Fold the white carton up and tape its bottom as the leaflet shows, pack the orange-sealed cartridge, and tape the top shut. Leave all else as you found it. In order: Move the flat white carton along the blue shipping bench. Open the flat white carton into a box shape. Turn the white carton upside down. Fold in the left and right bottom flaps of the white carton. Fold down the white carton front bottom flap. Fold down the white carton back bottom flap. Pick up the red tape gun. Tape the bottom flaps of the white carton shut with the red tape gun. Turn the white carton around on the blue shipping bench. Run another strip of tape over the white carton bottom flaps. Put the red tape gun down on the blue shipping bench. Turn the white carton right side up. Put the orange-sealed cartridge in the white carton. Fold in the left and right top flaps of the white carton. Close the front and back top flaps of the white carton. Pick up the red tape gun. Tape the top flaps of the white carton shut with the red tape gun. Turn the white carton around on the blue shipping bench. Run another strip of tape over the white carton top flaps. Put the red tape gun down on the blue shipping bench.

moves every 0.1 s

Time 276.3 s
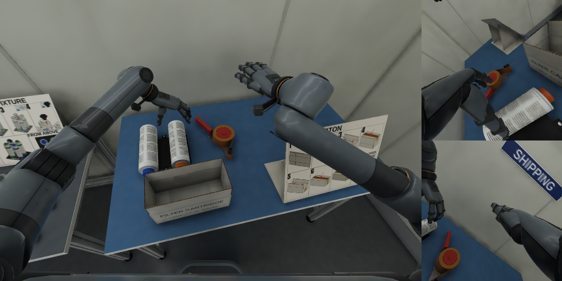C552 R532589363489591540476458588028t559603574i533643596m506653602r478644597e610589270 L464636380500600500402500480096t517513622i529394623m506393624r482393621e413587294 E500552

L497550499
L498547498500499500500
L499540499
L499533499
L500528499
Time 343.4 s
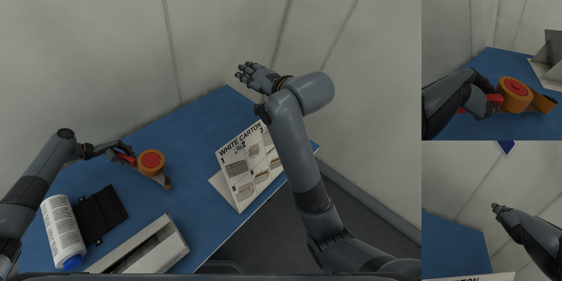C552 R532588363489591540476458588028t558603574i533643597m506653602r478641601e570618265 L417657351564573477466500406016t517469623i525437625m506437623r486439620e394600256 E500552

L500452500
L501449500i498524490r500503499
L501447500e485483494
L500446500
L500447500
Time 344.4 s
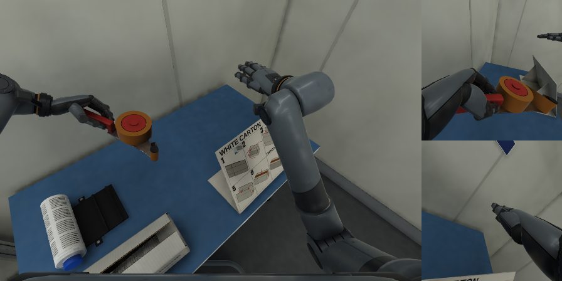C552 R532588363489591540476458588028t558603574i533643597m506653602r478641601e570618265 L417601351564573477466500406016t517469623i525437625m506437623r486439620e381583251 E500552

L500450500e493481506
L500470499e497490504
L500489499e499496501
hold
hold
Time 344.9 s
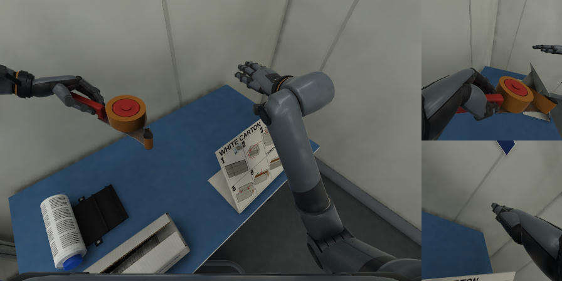C552 R532588363489591540476458588028t558603574i533643597m506653602r478641601e570618265 L417588351564573476466500406016t517469623i525437625m506437623r486439620e379577253 E500552

B500500501
L501499500500500498500 B497500506
B491500516
B483500527
R497497496 L497497495 B476499534
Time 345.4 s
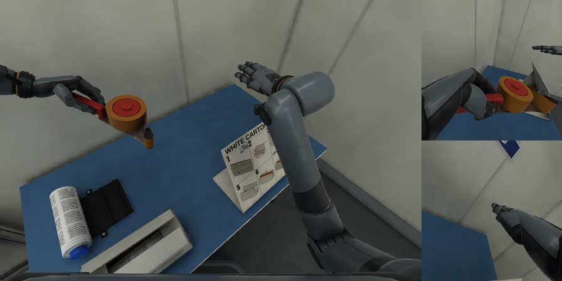C552 R532589363489591540476459588028t558603574i533643597m506653602r478641601e570618264 L417588350565572476466499406016t517469623i525437625m506437623r486439620e378577252 E500552

L497497494 B470499540
B465499546
L501498498 B461499554
R502500499 B458499562
L500498498 B455498568
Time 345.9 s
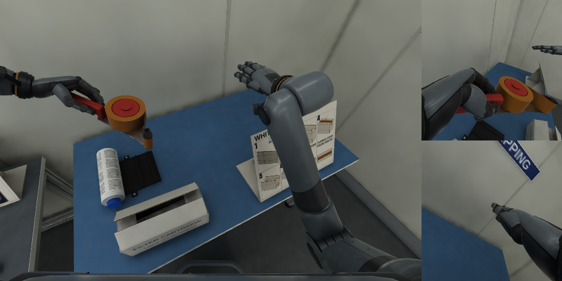C552 R531589363489591540476458588028t558603574i533643597m506653602r478641601e570618265 L417588350565572476466500406016t517469623i525437625m506437623r486439620e379577252 E500552

R499499498 B453498573
B453498574
L501497498 B454498573
B455498572
B458498568
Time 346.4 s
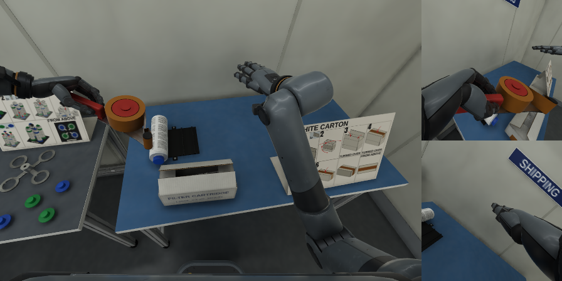C552 R531588363490591540476458588028t558603574i533643597m506653602r478641601e570618266 L417588351565572476466500406016t517469623i525437625m506437623r486439620e379578253 E500552

B462499561
R501500500 B467499553
Li498524489r500502500 B473499545
B478500537
L503499502 B485500525
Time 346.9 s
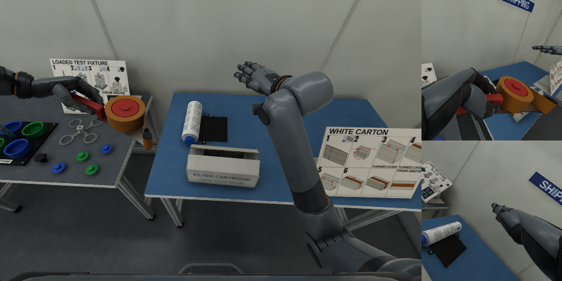C552 R531588364490591541476458588028t558603574i533643597m506653602r478641601e570618266 L417588351565572477466500406016t517469623i525437625m506437623r486438621e379578251 E500552

R503501501 L503499502r500504499 B492500514
L503500503
hold
hold
hold
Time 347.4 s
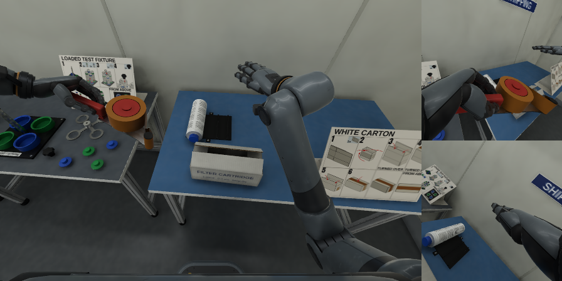C552 R532589363489591540476458588028t558603574i533643597m506653602r478641601e570618265 L417588351565572476466500406016t517469623i525437625m506437623r486439621e379578252 E500552

L499498498
hold
hold
R501500500
hold
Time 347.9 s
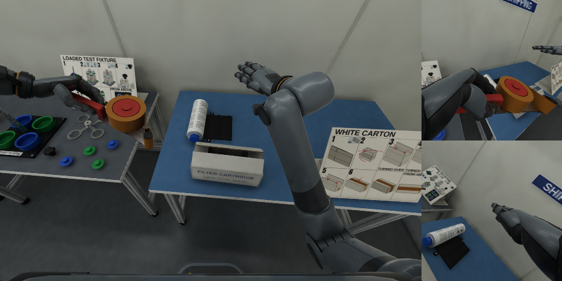C552 R532588363489591540476458588028t558603574i533643597m506653602r478641601e570618265 L417588351565572476466500406016t517469623i525437625m506437623r486439621e379578253 E500552

hold
R500501499 L500500499
R500508499e500508500 L500506499e500508500
R500516499e500517500 L500515500e500517500
R501522500e500521500 L500521500e500522500
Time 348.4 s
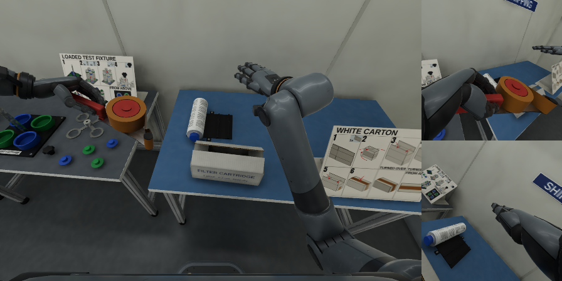C552 R532589363489591540476458588028t558603574i533643597m506653602r478641601e570618265 L417589351565572476466500406016t517469623i525437625m506437623r486439621e379578253 E500552

R500522501e500521499 L500522500e500522500
R500520500e500520500 L500519499e500520500
R500513498e500516502 L500512499e500516501
Re500508502 Le500508501
R501500499
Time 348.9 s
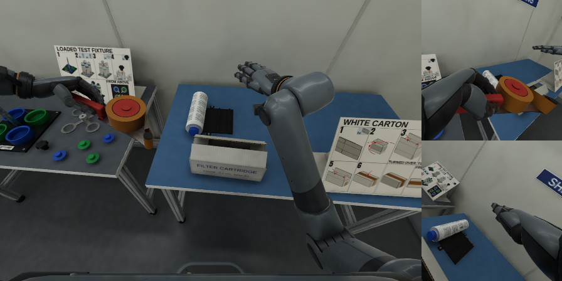C552 R532588363489591540476458588028t558603574i533643597m506653602r478641601e570618265 L417588351565572476466500406016t517469623i525437625m506437623r486439621e379577253 E500552

hold
hold
hold
R504511493499499500500 L523494500509507503500
R509523486 L545489500519515507500
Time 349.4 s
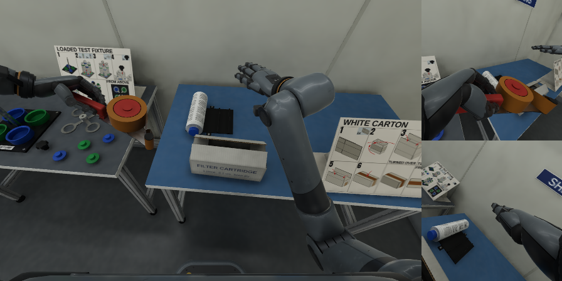C552 R533590362489591540475459588028t558603574i533643597m506653601r478641601e571619263 L421588351563575478462504408016t517469623i525437625m506437623r486439621e380578253 E500552

R512527483499499500500 L554486499523517509500
R512527483499498500500 L554486499523517509500
R511527483499498499500 L552488500522517509500
R509527483498498499500 L551488500522517509500
R509527484498498500500 L551488499523517508500
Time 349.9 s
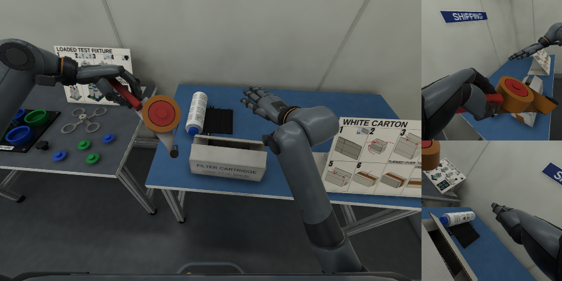C552 R538605353489592537472461588028t558603574i533643597m506653601r478641601e575622245 L449582351541591496431528433016t517469623i525437625m506437623r486439621e383581261 E500552

R511526484498499500500 L551488499522517508500
R511527483498499500500 L552488499522517508500
R510527484499498500500 L551488499522517508500
R510526484499498499500 L551489499522517508500
R510526484498498499500 L550490499522517509500
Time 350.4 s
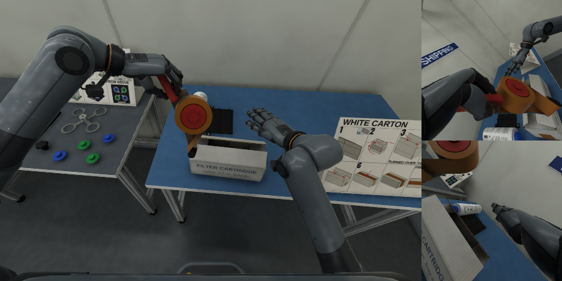C552 R543619345488593535470463588028t558603574i533643597m506653601r478641601e578621228 L474577352529593522411535470016t516469623i525437625m506437623r486438621e390581275 E500552

R511527484 L551490498523517509500
R511527484499499500500 L550490499522517508500t507466484i498524489
R509527485499499500500 L545490499520515507500
R507527487499499500500 L537492499517512506500
R504528491499499500500 L521495499510508503500
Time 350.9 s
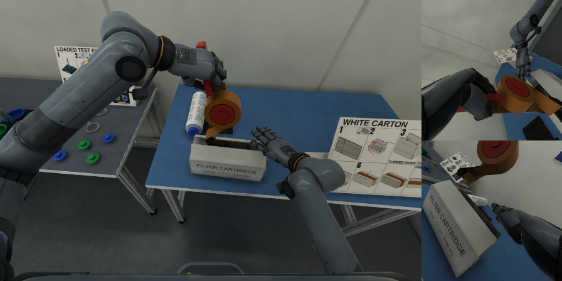C552 R549635337488594533467465588028t558603574i533643597m506653601r478641601e580618215 L502572353525582551403521513016t517469623i525437625m506436623r486437621e401578290 E500552

R501529494
R499526495 L499499500
R498523493
R499521492 L499499500500500500500
R500521491i500501499 L500498499
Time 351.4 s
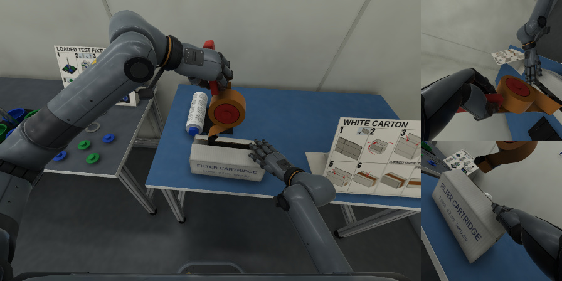C552 R549648334488594533467465588028t558603574i533644595m506653602r478643599e579617209 L504572353526581553403520517016t517469623i525437625m506436623r486437621e403578291 E500552

R500523491
R499527490i500498503r500502497
R499526492i499495506e494500495
R500525494i499495507r500501498
R500519495i499493508m500497504r500499499
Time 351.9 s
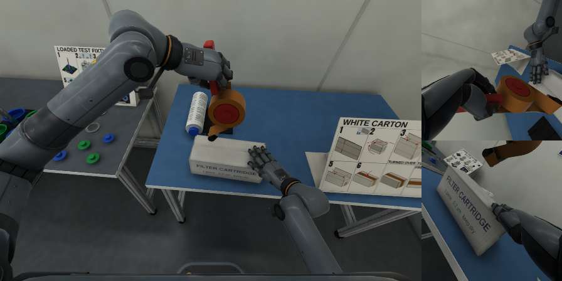C552 R549657331488593536468462587032t558603574i534648589m506656597r478646595e576616206 L504572353525581553403519517016t517469623i525437625m506436623r486437621e402578291 E500552

R500514495i499494508r500496503
Ri499492509m500495506r500496503
Rm500494507r500496503
Rt501499500i499492509r500496502 L503501500
Ri499490511m500493508 L514512497502500499500
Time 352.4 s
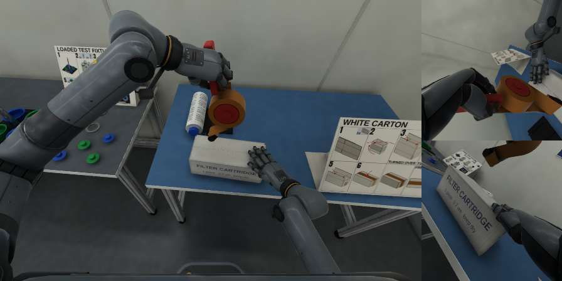C552 R548658331487592537468461586031t557604574i534646592m506656597r478647594e576616206 L504572353525581553403519516016t517469623i525437625m506436623r486437621e403578292 E500552

Rr500498499 L527524493503500497500
Rt500500501i499490511m500492509r500499498 L532529491503500496500
Rt501500501i499491510r500499500 L529527492503500496500
Rm500491510 L520523494
Rt502499500r500498503 L511519497
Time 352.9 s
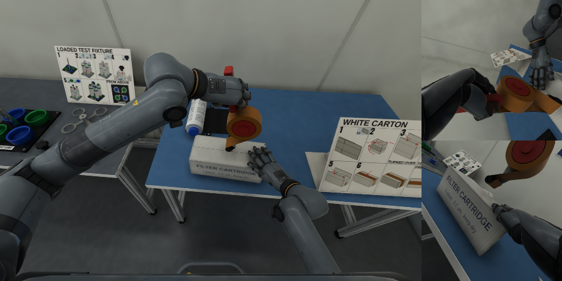C552 R548658331486592536469461587030t557604574i534645593m506656597r478646592e576616206 L518586349529577557404523517016t517469623i525437625m506436623r486437621e409588290 E500552

Rt503499500m500490511 L504516499501500499500
Ri499490511r500498504 L501515499
Rm500490512 L500514500
Ri499490511m500489512r500498504 L499513500
Ri499489512m500488513r500498504 L490508502
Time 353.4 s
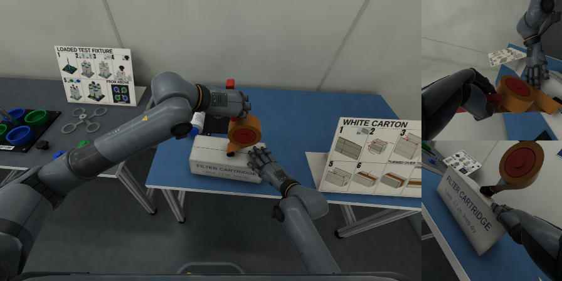C552 R548658331487592537469461586030t558603574i534644594m506656598r478646594e576616206 L519594349530576558404524518016t516469623i525437625m506436623r486437621e409592287 E500552

Ri499488512m500487513r500497504 L479506503t507467485m500509496r500506498
Ri498488513 L473505505
Rm500487513r500497504 L473505506
Ri498488512m500487513r500497505 L474504506
Ri499489511m500487513 L474503505
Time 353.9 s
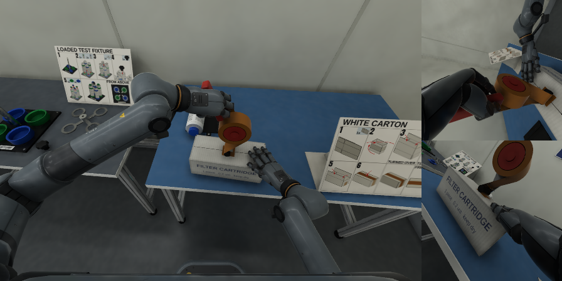C552 R548657332487592537468460586030t560603574i533644596m506654600r478645595e576616206 L507595351530576558405525518016t520470623i525437624m506438622r486441620e399589281 E500552

Rt499501500r500496505 L473502506t502465484i498525489m500506498r500501500
Ri499488511m500486513r500497503 L474502506
Rr500498502 L474502506
Rt501500500i499488511m500486513r500497504 L474502505
Rt499500500r500496504 L474502505
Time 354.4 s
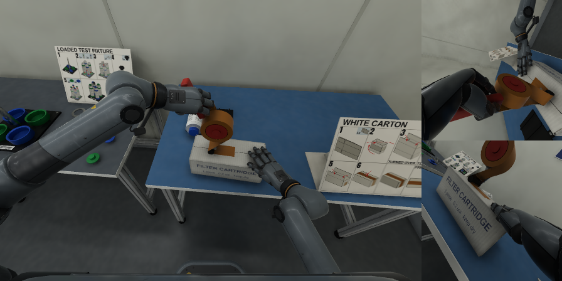C552 R548657332487592538468460586028t559603574i533643596m506653601r478645596e576616206 L492594353530576558405525518016t519470623i525437624m506438622r486441621e391584274 E500552

Rt499500500m500486514r500497504 L474502505
Rt499500500r501495505 L474502506
Rt498501500r500497503 L474503506499501500500
Rt498501500i499489511r501495505 L471504506498501494500
Ri499489511r500497503 L467506507497500488500
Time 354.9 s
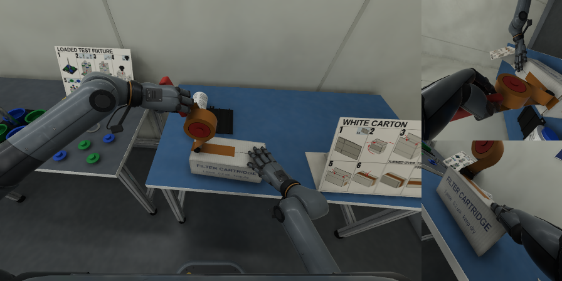C552 R548657332487592538468460586028t559603574i533642597m506653601r478644597e576616206 L477595356534575557406529518016t518470623i525437624m506438622r486441621e385582267 E500552

L465507507497499484500
L466507507497500483500
L467507507497500483500t503466485r500503499
L468507507497500483500
L470508506497500483500r501508497
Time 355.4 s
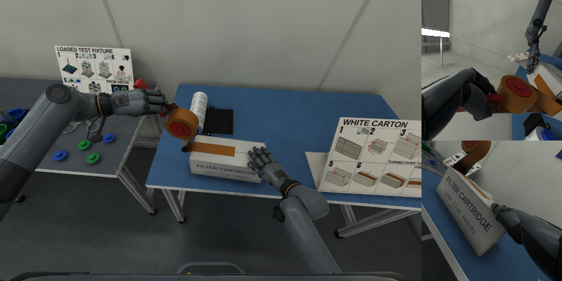C552 R548657332487591538468460586028t558603574i533642597m506653601r478644597e576616205 L459598359556563553420558515016t515469623i525438624m506436624r486436622e388593256 E500552

L471511506497500482500
L473515505497500481500
L475519505496500481500
L476522505496501482500
Ri499490510 L477524505497501482500
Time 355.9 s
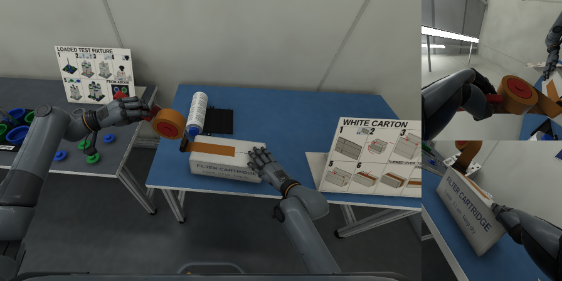C552 R548657332487591538468460586028t558603574i533642597m506653601r478644597e576616205 L444607361575544550444582511016t515470623i525439624m506436624r486436622e398604256 E500552

L478525505497500481500
L480525505497500481500t508466485i498522490
L482524504497500483500
L485523504497500485500
L492519503498500489500
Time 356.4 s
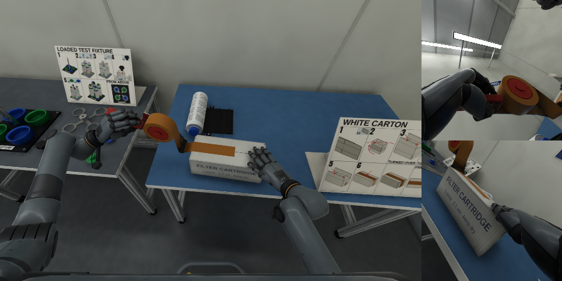C552 R548657332487591538468460586028t558603574i533643597m506653601r478644597e576616205 L433620363585521548473596507016t515470623i525439624m506436624r486436622e407607265 E500552

L498516501499500494500
L500515501499500497500
L501514501499500498500t509465485
Ri499490509 L502508501499500498500
hold
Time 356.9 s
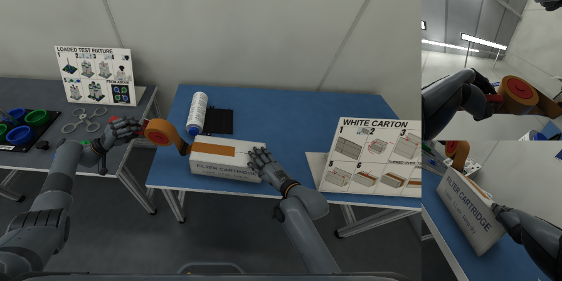C552 R548657331487591538468460586028t558603574i533642597m506653601r478644597e576616205 L433628363586516548479598506016t515470623i525439624m506436624r486436622e410607271 E500552

hold
Rm500485513
Ri499490510
L503501500499500498500e498500498
L507502499498499498500e499503495
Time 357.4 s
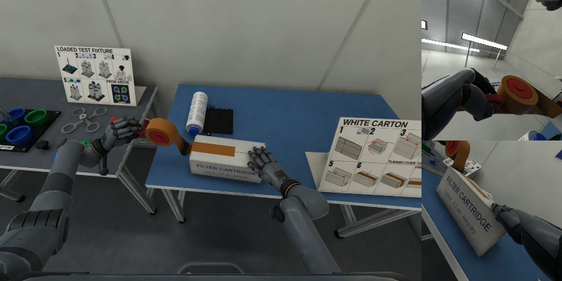C552 R548657332487591538468460586028t558603574i533642597m506653601r478644597e576616205 L433628363586516548480598505016t515470623i525439624m506436623r486437622e410606271 E500552

Rm500485514 L508503499498499498500e504506493
L508502499498499497500t510465485m500509497e507508494
L508503499498499497500e508508494
L509502500498499497500e508507494
Ri499491509 L508502500498499497500e507506494
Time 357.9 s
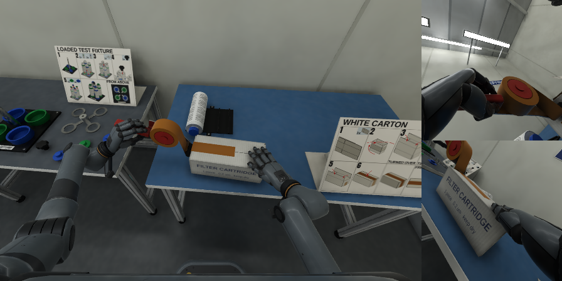C552 R548657332487591538468460586028t558603574i533642597m506653601r478644597e576616205 L437630363586515549482598501016t516470623i525439624m506437624r486437622e413610267 E500552

L508504499498499497500
L507506499
L506508500
L505509500500500499500
L504510500
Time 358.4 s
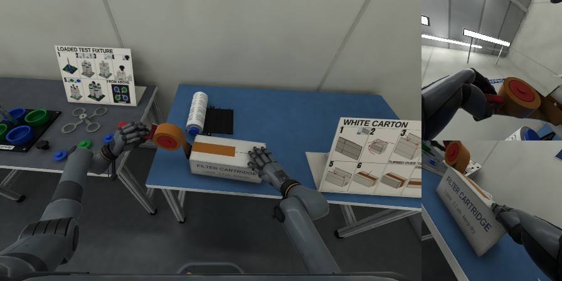C552 R549657332487591538468460586028t558603574i533642597m506653601r478644597e576616205 L439634362585515550482598500016t515470623i525440624m506436624r486436622e415611267 E500552

L504510500t511464484i498520491m500509496r500510496
Rm500485515 L505508501500500500500
L509496500501500506500
L514485499501500512500
Rm500485514 L517479497502501514500
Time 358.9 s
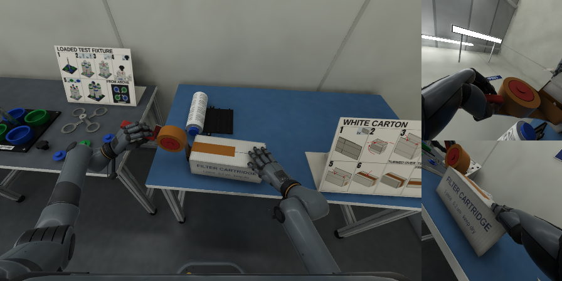C552 R549657332487591538468459586028t558603574i533642597m506653601r478644597e576616205 L442633362582527551468595501016t515470623i525439624m506436624r486436622e414612264 E500552

L518479497503501514500
L518481498503500514500t512465484e486499481
Ri499492509m500486513 L519483498502500513500
L520484497502500513500
L521485497502500513500
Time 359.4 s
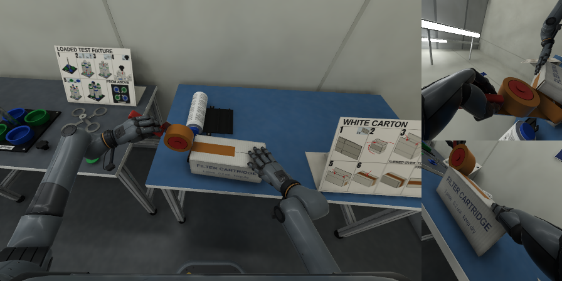C552 R548657332487591538468460586028t558603574i533643597m506653601r478644597e576616205 L452624360571547552442581506016t517470623i525439624m506437624r486437622e406611254 E500552

Ri499491509m500485514 L522485497502500512500
Ri499490510 L523487497502500512500
L525489496502501513500
Ri499491508r500498503 L523488497502501512500
L503485500501500506500
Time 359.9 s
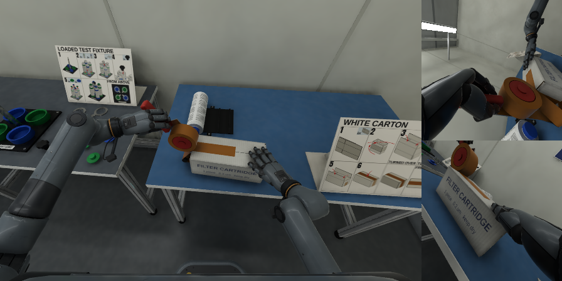C552 R549657332487591538469459586028t558603574i533642597m506653601r478644597e577616206 L461617359557562555422562509016t516471623i525440624m506437624r486437622e399606252 E500552

R502515496i499493507m500485513 L481480504e490490502
Ri499492508r500498502 L468473508e489488505
R501514496r500497503 L467470507t505465485i498523490r500503499
L475465505
Rr500498502 L482460503
